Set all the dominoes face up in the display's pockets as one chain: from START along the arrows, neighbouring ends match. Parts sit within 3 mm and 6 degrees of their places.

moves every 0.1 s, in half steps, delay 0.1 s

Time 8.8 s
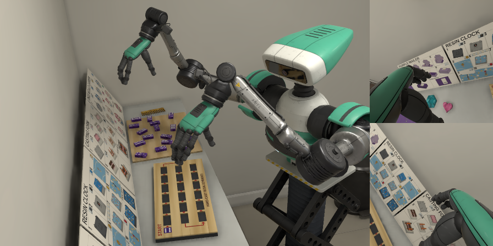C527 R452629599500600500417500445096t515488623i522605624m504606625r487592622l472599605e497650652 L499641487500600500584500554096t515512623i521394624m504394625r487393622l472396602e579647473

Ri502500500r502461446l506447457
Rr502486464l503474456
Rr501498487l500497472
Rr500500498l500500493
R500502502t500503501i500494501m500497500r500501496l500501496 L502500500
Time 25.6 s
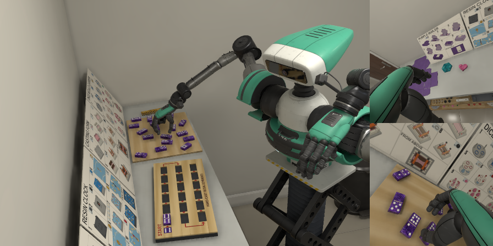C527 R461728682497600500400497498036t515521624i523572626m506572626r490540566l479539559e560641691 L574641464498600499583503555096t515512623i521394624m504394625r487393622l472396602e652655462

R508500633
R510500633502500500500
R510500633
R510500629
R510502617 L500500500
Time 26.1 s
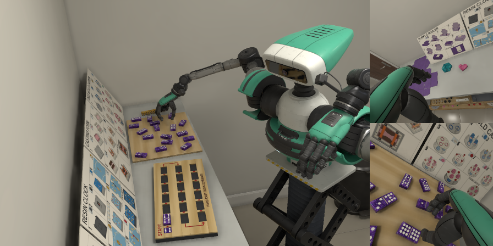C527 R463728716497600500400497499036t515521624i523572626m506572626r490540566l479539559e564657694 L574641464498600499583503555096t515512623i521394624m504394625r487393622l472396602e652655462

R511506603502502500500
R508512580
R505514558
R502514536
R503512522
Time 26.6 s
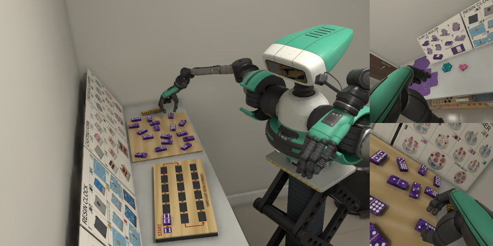C527 R466731740497600499400497500036t515521624i523572626m506572626r490540566l479539559e556667694 L574641464498600499583503555096t515512623i521394624m504394625r487393622l472396602e652655462

R502510510
hold
hold
R500500500
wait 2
R502508498
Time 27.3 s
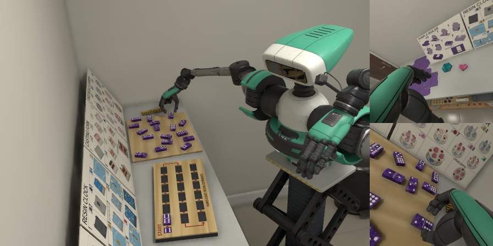C527 R466733743497600500400497500036t515521624i523572626m506572626r490540566l479539559e554669694 L574641464498600499583503555096t515512623i521394624m504394625r487393622l472396602e652655462

R506518498
R504524500
R502524500
R500518500
R500510500
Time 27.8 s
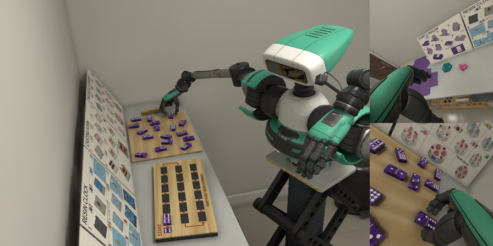C527 R467737743497600500400497500036t515521624i523572626m506572626r490540566l479539559e554671694 L574641464498600499583503555096t515512623i521394624m504394625r487393622l472396602e652655462

hold
hold
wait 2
Rt500503500i500497500m500497500
Rt500505500i500495500m500494500
Rt500505500i500494500
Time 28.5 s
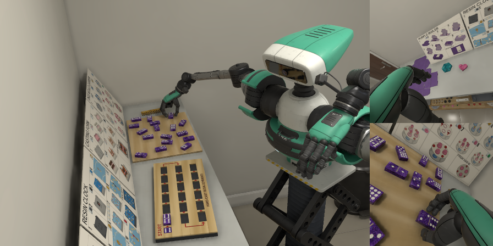C527 R467739743497600500400497500033t515522624i523570626m506571626r490540566l479539559e554672694 L574641464498600499583503555096t515512623i521394624m504394625r487393622l472396602e652655462

Rt500505500i500494500m500494500
Rt500504500i500495500m500495500
Rt500504500
Rt501512497i499494498m500495497r500500499l500500499
Rt502523492i499489496m500490495r500500497l501500497
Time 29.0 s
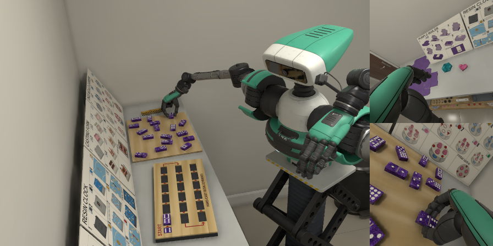C527 R467738743497600500400497500023t515526625i524564626m506564626r490540566l479539559e554672694 L574641464498600499583503555096t515512623i521394624m504394625r487393622l472396602e652655462

R500498500t502525491i499488496m500489495
R500484500t502523492r500500497
R500468498t502521493r500500497l501500498
R501462482500492500500t502520494i498489497l500500498
R502466462500482500500t502519494i498490497m499490496r500500497l500500498
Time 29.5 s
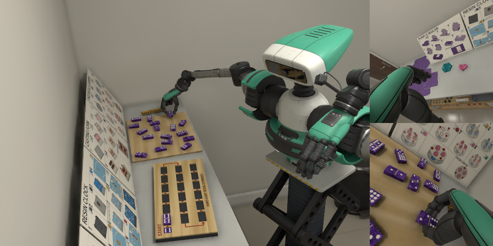C527 R467734743497600500400497500020t515528624i524564625m507564625r490540562l479539556e554670694 L574641464498600499583503555096t515512623i521394624m504394625r487393622l472396602e652655462

R503470438500470500500t502518495m499491497r500500497l500500498
R502474416498460500500t502516495i498491497m499492497l500501498
R501484392498448500500t501515496r500501498l500501498
R500494374498440500500i499492498
R501498366498436500500r500501498l500501499
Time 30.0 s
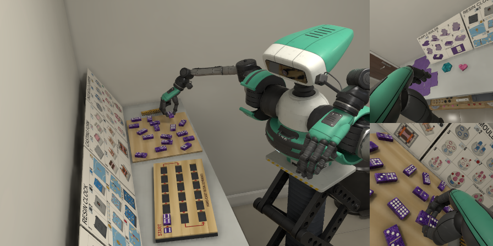C527 R467728722497600500406497466021t515528624i523564625m506564625r490540558l479540552e561667694 L574641464498600499583503555096t515512623i521394624m504394625r487393622l472396602e652655462

R501498366498436502500m500493498r499501499l500501499e500500500
R503498366498436502500
R503500364498436500500
R501498364498434500500t502514496i499493498r500502499l500501499
R501500366498434502500
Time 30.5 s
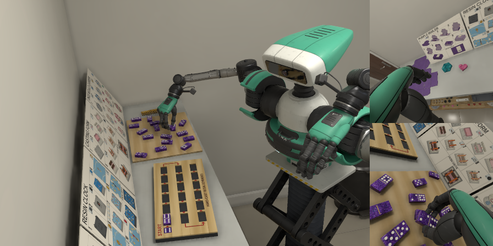C527 R467728688497600499438497421021t515528624i524564626m507564626r490541557l478541551e562668694 L574641464498600499583503555096t515512623i521394624m504394625r487393622l472396602e652655462

R501500366498436502500t502513497m499494498
R501500366498436502500
R502498368498436500500t501513497
R502498368498436500500
R502498368498438502500
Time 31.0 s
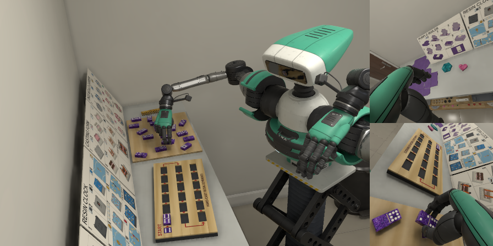C527 R467728654497600497491496400021t516527624i524564626m506564626r490543556l478542551e549668693 L574641464498600499583503555096t515512623i521394624m504394625r487393622l472396602e652655462

R500498368498438502500
R502498370496436502500
R502500370496436502500
R500500370496438502500
R500498370498438502500
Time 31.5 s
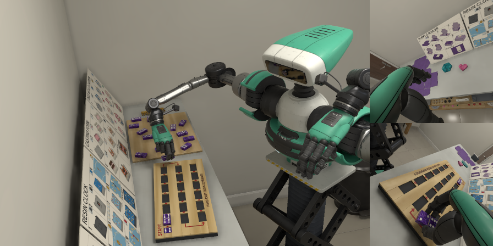C527 R468728620498600493546495411021t516527624i524564626m506564626r490543556l478542551e526666685 L574641464498600499583503555096t515512623i521394624m504394625r487393622l472396602e652655462

R500498370496438502500e398488411
R500498370496438502500e405484397
R500498370496438502500e410488381
R500500368496438502500e420492368 Le502500502
R500500368496438502500e431500352
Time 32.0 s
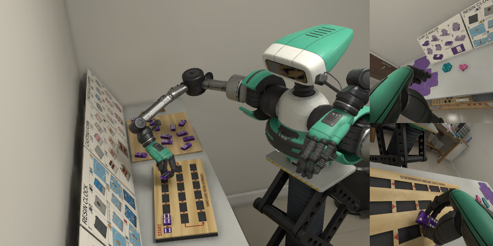C527 R468728586502600490586493450021t516527624i524564626m506564626r490543556l478542551e501663660 L574642464498600499583503555096t515512623i521394624m504394625r487393622l472396602e653655462

R498496368496438502500e450500343
R502502382496444500500e467508348
R501506398496452500500
R500512422496462500500
R499514442498472502500
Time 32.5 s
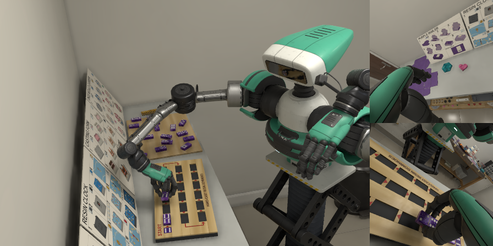C527 R468729556508599489600492497021t516527624i524564626m506564626r490543556l478542551e489664623 L574642464498600499583503555096t515512623i521394624m504394625r487393622l472396602e653655462

R500516466498482502500
R501512480
R500510492500496502500
hold
hold
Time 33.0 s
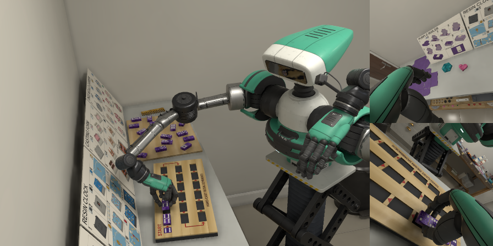C527 R468732549509599489599492509021t516527624i524564626m506564626r490543556l478542551e490668609 L574641464498600499583503555096t515512623i521394624m504394625r487393622l472396602e653654462

hold
R502504500498500500500
R502510500
R502512502498500498500
R502510500
R500506502
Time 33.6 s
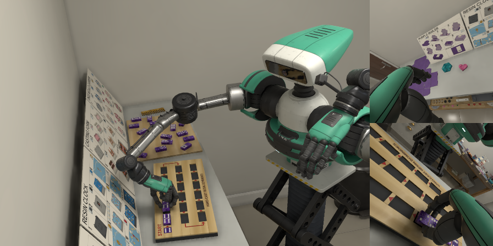C527 R468734549509599488599492509021t516527624i524564626m506564626r490543556l478542551e490669609 L574641464498600499583503555096t515512623i521394624m504394625r487393622l472396602e653655462

hold
R500502500506500504500
R502504498512498509500
R502504496516498509500
R502504496516500509500
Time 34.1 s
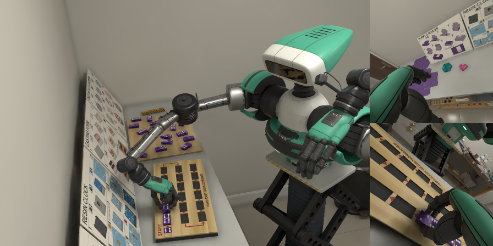C527 R468735549507599492599494509021t516527624i524564626m506564626r490543556l478542551e491669608 L574641464498600499583503555096t515512623i521394624m504394625r487393622l472396602e653654462

hold
hold
R500502500
Rt500512497
Rt500509498i499495499m500496499
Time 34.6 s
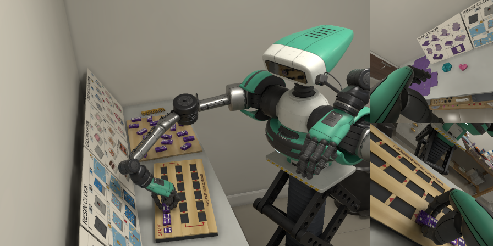C527 R468736549503600499600497509021t516528624i524564626m506564626r490543556l478542551e491668605 L574641464498600499583503555096t515512623i521394624m504394625r487393622l472396602e653655462

R500500500t500503499i500498499m500499499
Rt500499500i500501500m500501500e500494496
Rt500499500i500501500m500501500
Rt500498500i500502500m500502500
Rt500498500i500502500m500502500
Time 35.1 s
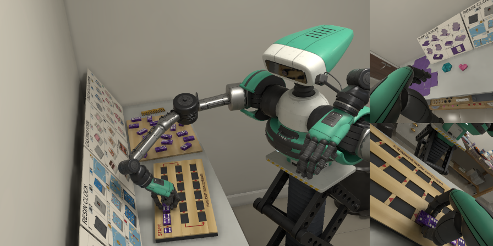C527 R468736548503600499600497509024t516526624i524565626m506565626r490543556l478542551e491667605 L574641464498600499583503555096t515512623i521394624m504394625r487393622l472396602e653654462

Rt500494500i500506500m500506500r500499501l500499501
R500496500t500493500i500506500m500506500r500500503
R500490500t499493500r500499504l501498505
R500476500t499497500r500500505l501499504
R500466502500502500500t500501500r500498505l501499506
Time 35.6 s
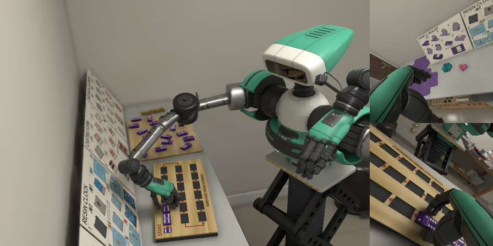C527 R468735548503600499600497509037t515520624i524572626m506572626r490542559l478541552e491667605 L574642464498600499583503555096t515512623i521394624m504394625r487393622l472396602e653654462

R499468514500510500500r500500503l500499504
R499476528500522500500t500502500r500500502l500499504
R498486548500538498500r500500502l500500502
R497496564500554498500t500501500r500499503e493486604
R494500582500568498500r500499501
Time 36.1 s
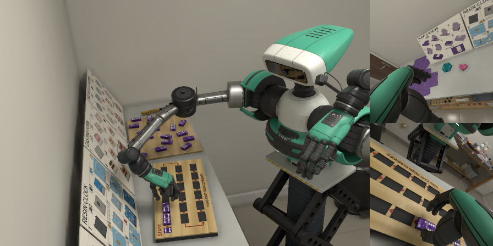C527 R468728553503600498600497494037t515521624i524572626m506573626r490541564l478539559e489664616 L574642464498600499583503555096t515512623i521394624m504394625r487393622l472396602e653654462

R494500592500578500500r500499501
R495500596500582500500
R495500596500582498500
R495500596500582498500
R493498596500582500500
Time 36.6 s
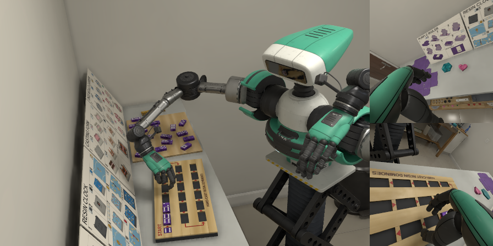C527 R466729576501600498574497433036t515521624i524572626m506573626r490540566l478539559e496662652 L574641464498600499583503555096t515512623i521394624m504394625r487393622l472396602e653654462

R493498596500582500500
R495500596498582500500
R495500594498580498500
R493500594500580498500e605518571
R493500594500582498500e605520559
